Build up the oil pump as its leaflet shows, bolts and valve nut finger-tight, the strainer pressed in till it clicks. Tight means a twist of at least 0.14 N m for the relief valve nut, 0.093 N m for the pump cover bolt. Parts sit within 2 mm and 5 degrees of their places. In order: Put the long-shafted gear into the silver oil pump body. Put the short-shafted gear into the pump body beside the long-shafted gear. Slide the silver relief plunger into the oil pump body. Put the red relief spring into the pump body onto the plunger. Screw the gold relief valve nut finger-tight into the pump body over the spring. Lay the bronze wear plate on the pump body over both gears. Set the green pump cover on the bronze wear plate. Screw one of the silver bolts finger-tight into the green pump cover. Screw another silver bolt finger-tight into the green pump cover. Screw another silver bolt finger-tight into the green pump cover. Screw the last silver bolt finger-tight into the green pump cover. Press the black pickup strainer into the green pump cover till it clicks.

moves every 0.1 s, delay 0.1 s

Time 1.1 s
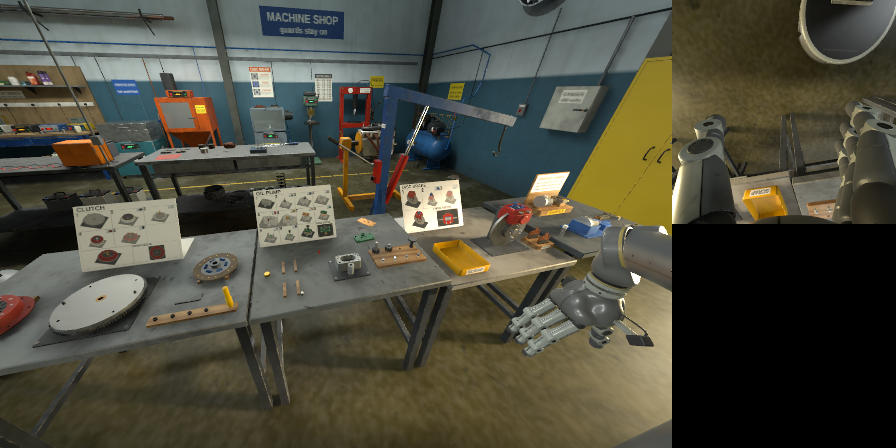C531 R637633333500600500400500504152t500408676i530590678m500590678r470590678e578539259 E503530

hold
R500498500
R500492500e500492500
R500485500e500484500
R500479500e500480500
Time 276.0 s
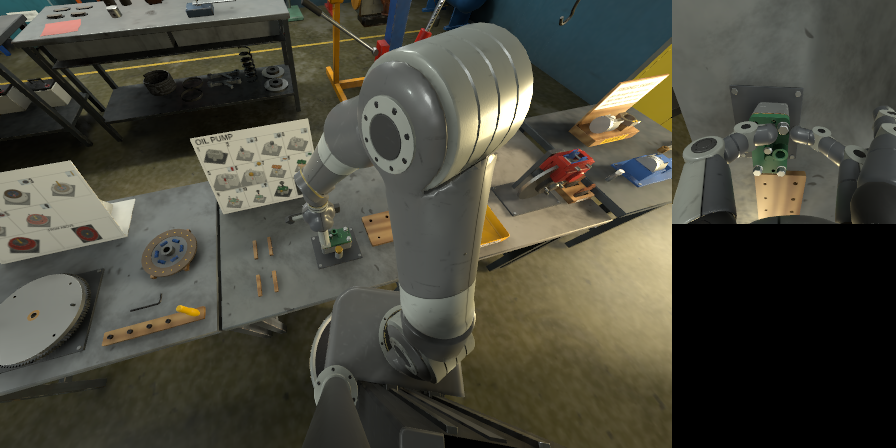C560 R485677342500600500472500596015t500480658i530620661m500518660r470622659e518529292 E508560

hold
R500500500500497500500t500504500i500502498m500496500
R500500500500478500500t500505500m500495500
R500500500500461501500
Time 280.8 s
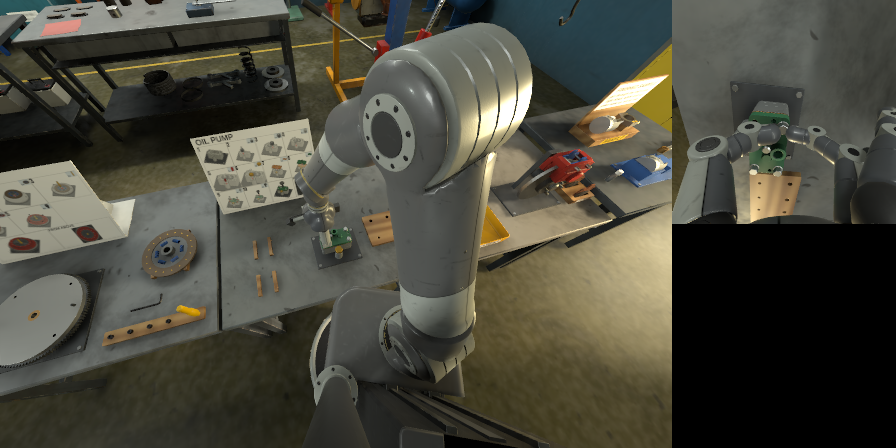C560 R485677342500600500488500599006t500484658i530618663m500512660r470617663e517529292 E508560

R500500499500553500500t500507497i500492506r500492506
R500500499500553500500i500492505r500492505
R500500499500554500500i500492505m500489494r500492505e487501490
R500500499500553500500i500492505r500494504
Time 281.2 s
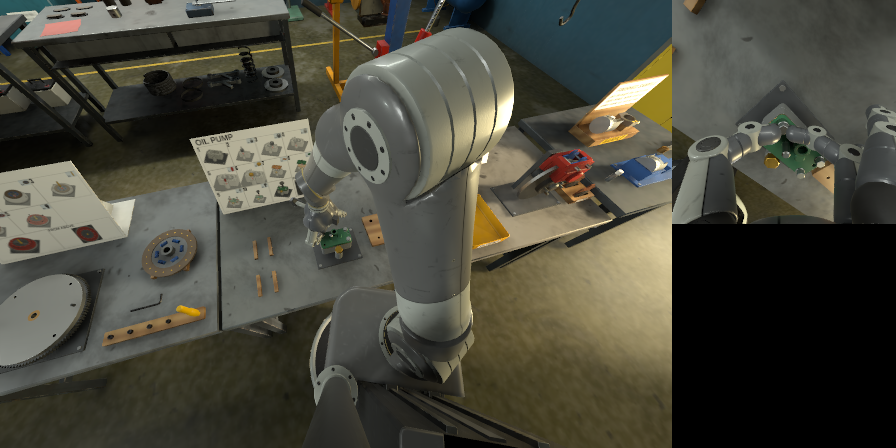C560 R485677342500600500566501575005t500484658i530608670m500513661r470607670e513529289 E508560

R500500499500553500500i500492505r500493504
R500500499500549500500i500492504
R500500499500530499500i500495503r500497502
R499500499500510499500t500506496i500497501r500496502
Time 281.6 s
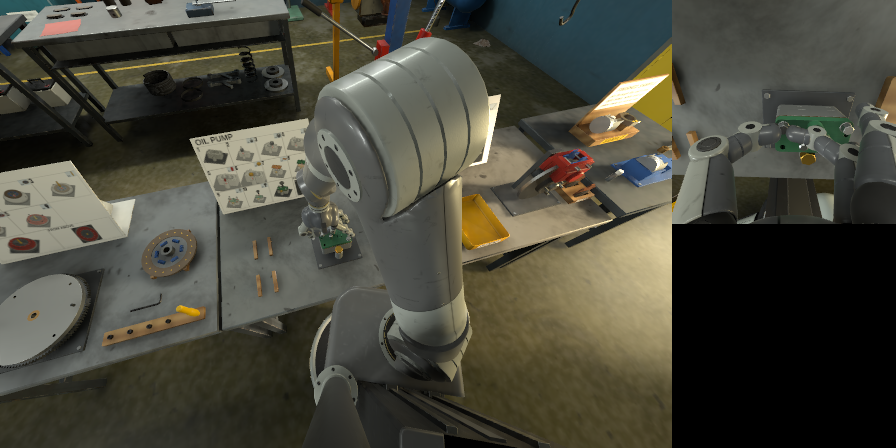C560 R486677342500600500598500518005t500484659i530599675m500513661r470606671e509530286 E508560

Ri500497501r500494503
Ri500498501r500496502
Rt500504497i500499501m500491495
Rt500501499i500501500m500497498r500499501
R499500499500495500500t500499500m500501500r500500501
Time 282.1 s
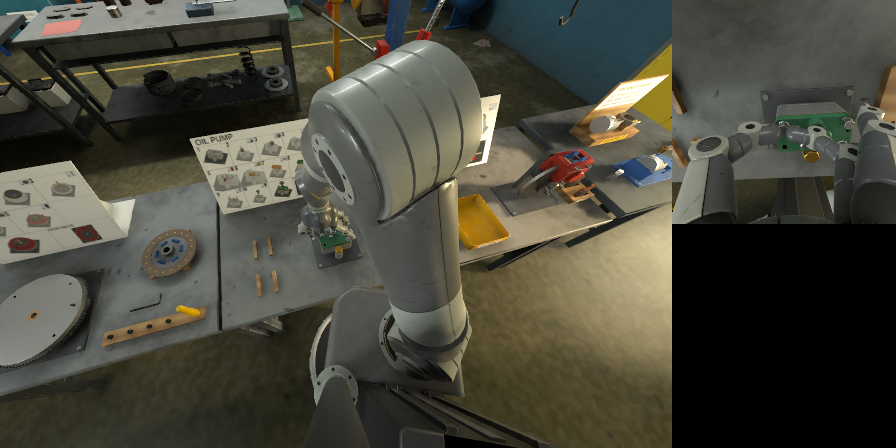C560 R486677342500600500599500517005t500484658i530597676m500513661r470607670e508530285 E508560

R499500499500476500500t500498500m500502500
R499500500500456501500t500496500m500504500
R500500501500447501500t500496500m500504500r500499500
R500500501500446500500
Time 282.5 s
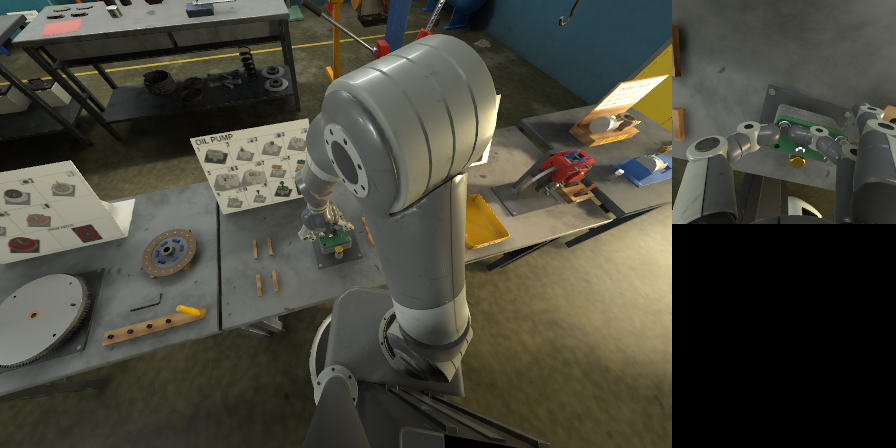C560 R485677342500600500574500567012t500481658i530597676m500516661r470606671e512529288 E508560

R500500500500446500500i500513493m500502500r500507495
R500500500500446500500i500516490m500500499r500513491
R500500500500447500500i500515490r500514490
R500499500500451500500i500511492r500511491
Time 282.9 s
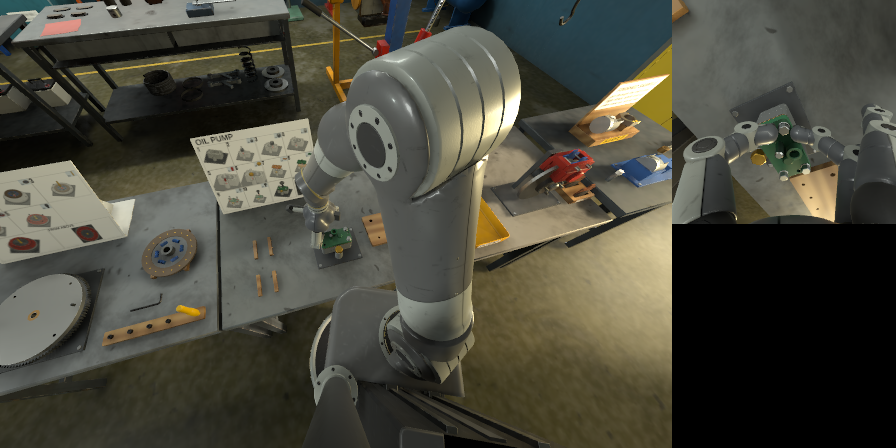C560 R485677342500600500500500600014t500480658i530611668m500518660r470616664e517529291 E508560

R500499500500470500500i500513490r500507494
Rr500505495
R500500500499499500500i500507494
hold
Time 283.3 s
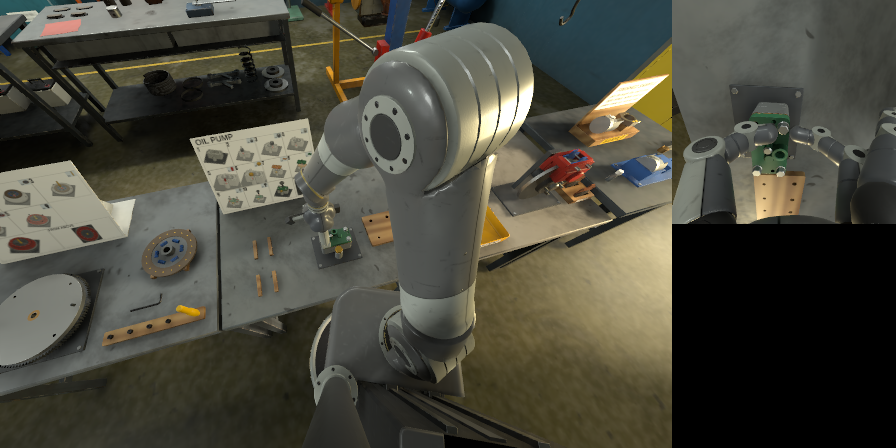C560 R485677342500600500472500596014t500480658i530623658m500517660r470623658e518529292 E508560

hold
R500500500500477500500t500505500m500496500
R500500500500458500500m500495500
R501500500500471500500t500505500m500495500
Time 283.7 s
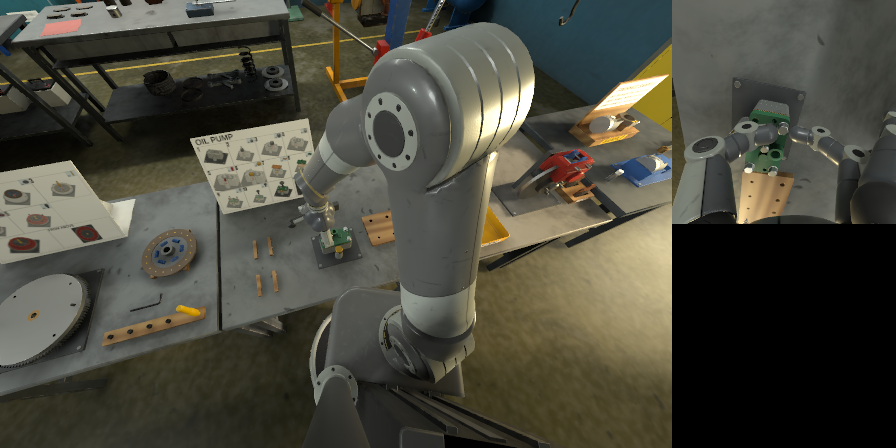C560 R485677342500600500443500582009t500483658i530624657m500515660r470624657e520529293 E508560

R500500500500491500500t500504500m500495500
R500500500t500499500m500495500
R500500500500505500500t500500499m500498499
R500501500500524500500t500503497i500496504m500495496r500497503
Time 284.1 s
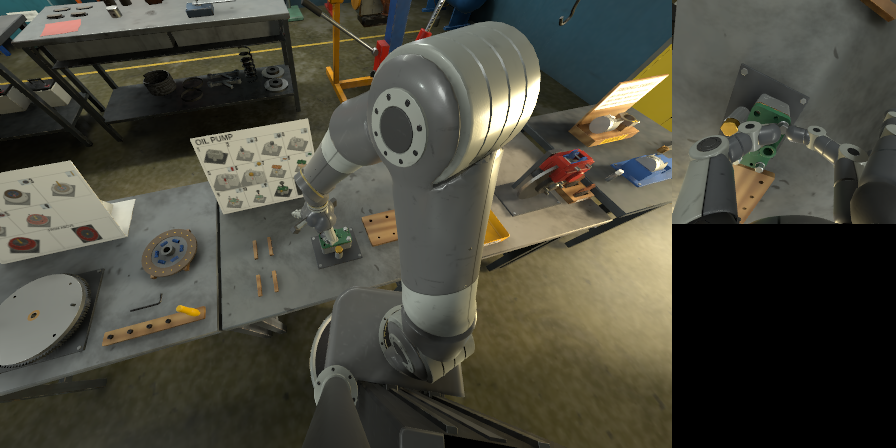C560 R485677342500600500439500579006t500483659i530624657m500512661r470624657e520529293 E508560

R501501500500544500500t500506496i500493506m500492494r500494505
R501500500500552500500i500493506m500491494r500493506
R500500500500554500500t500506497i500492506m500490495r500492506
R500500499500554500500i500492506r500492506
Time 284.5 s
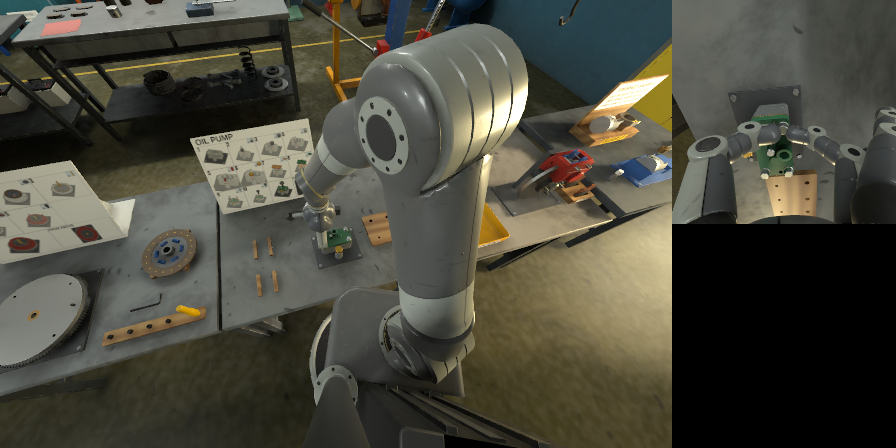C560 R485677342500600499509501600006t500484658i530617663m500512660r470618662e516529291 E508560

R500500499501553500500i500492506r500492506
R500500499501553500500i500492505r500492505
R500500499500553500500i500492505m500490494r500492505
R500500499499553500500i500493504r500492505
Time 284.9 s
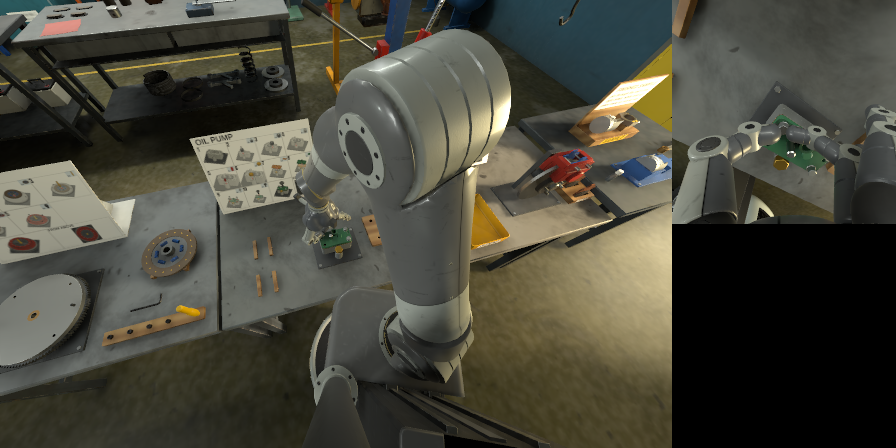C560 R486677342500600500580500560005t500484658i530607670m500513661r470608669e512529288 E508560

R500500499500550500500i500492504r500492505e485502491
R499500499500531499500i500493504m500489494r500492504
R499500499i500494503r500492504
R499500499500501500500i500494503r500492505
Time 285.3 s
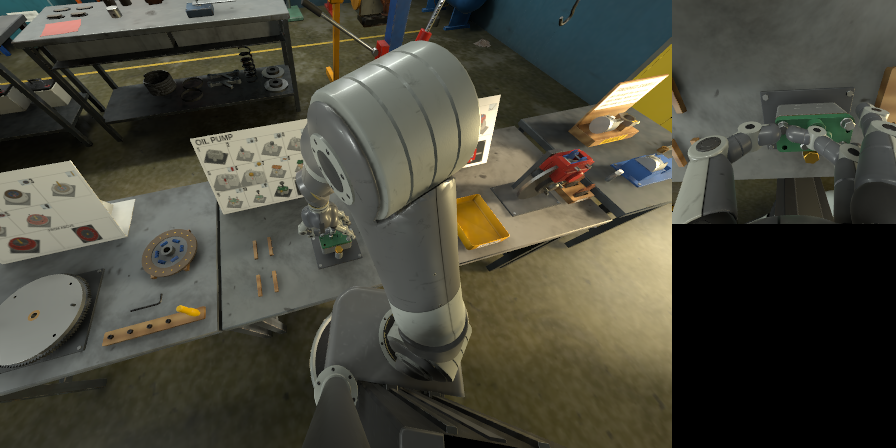C560 R486677342500600500599500516005t500484658i530599674m500513661r470606670e508530286 E508560

hold
Rt500505497i500498501m500492495r500494503
Rt500502499i500502499m500497498r500497501
R499500499500495501500t500499500m500501500r500499500
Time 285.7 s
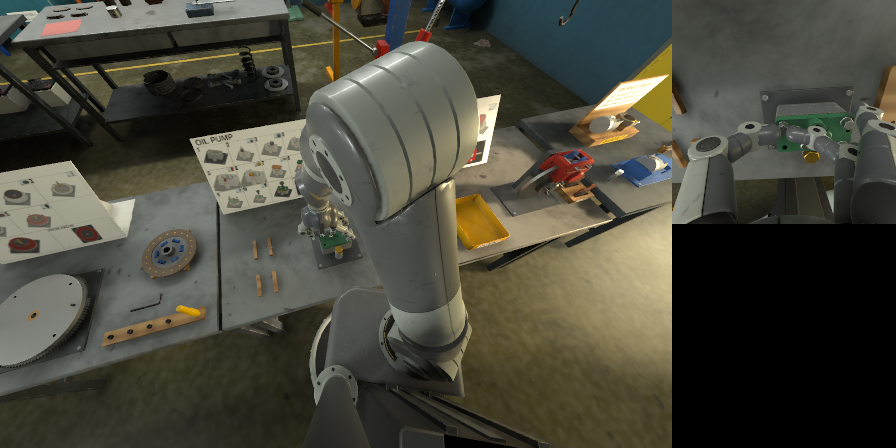C560 R486677342501600500599499516005t500484658i530596676m500513661r470606670e508530285 E508560

R499500499500476501500t500497500m500502500
R499500500500456500500t500496500m500504500
R500500501500447500500t500496500m500503500
R500500501500446500500m500503500
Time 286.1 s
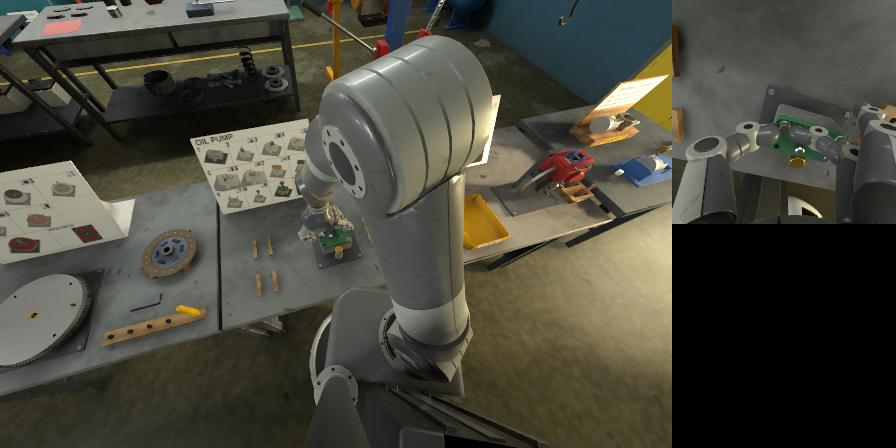C560 R485677342500600500574500567012t500481658i530598675m500516661r470606671e512530288 E508560

R500500500500446500500i500510494r500507496
R500500500500446500500i500517490r500512492
R500499500499447500500i500519488m500500499r500514490
R500499500499451500500i500517488r500512491
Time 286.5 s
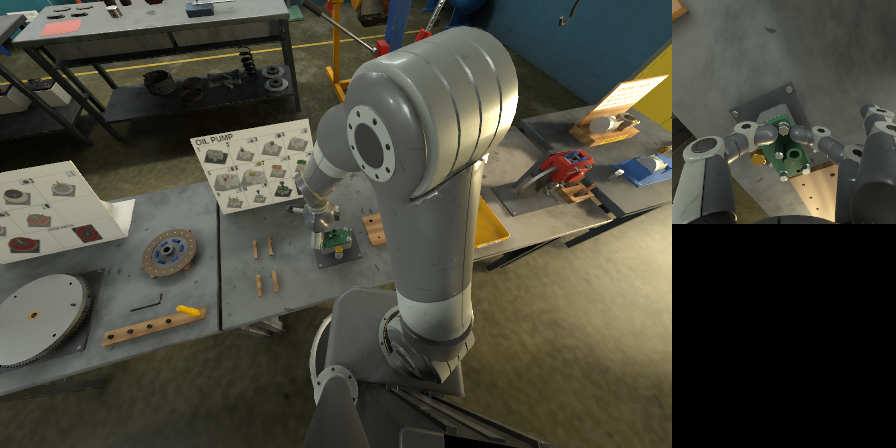C560 R485677342500600500500500600015t500480658i530612667m500518661r470615664e516529291 E508560

R500500500500470500500t500501500i500511491r500508493
R500500500500490500500i500507494r500505496
Ri500504497
Rr500502499
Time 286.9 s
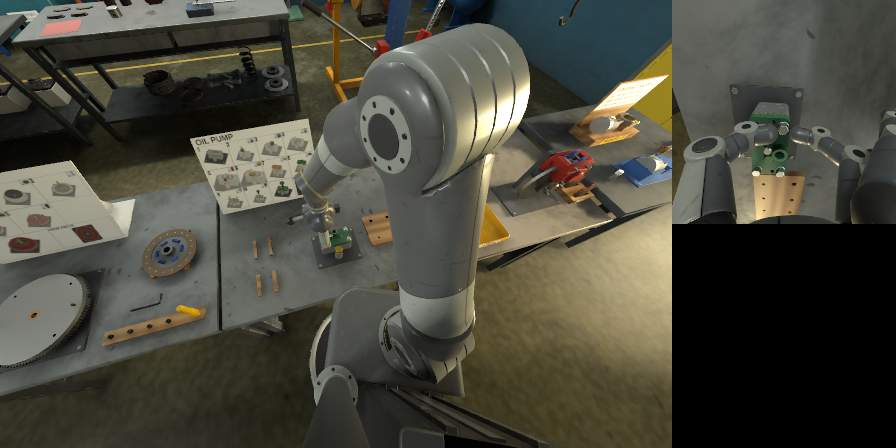C560 R485677342500600500472500596014t500480658i530624658m500517660r470624657e518529292 E508560

R500500500500497500500t500504500i500501499m500496500
R500500500500478500500t500505500m500495500
R500500500500461500500
R501500500500471500500t500499500m500495500
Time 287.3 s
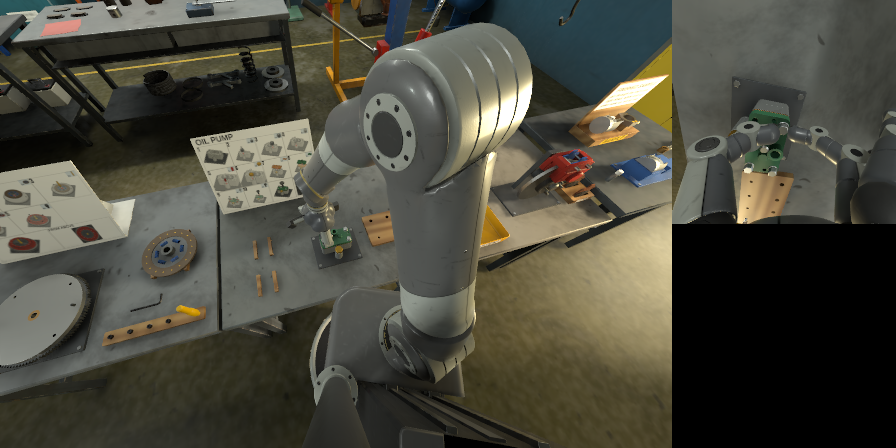C560 R485677342500600500443500582007t500483658i530624657m500513660r470625657e520529293 E508560

Rm500495500
R500500500t500501499m500498499
R500500500500505500500t500504498i500496504m500496497r500498502
R501500499500524500500t500506497i500493506m500493495r500493506
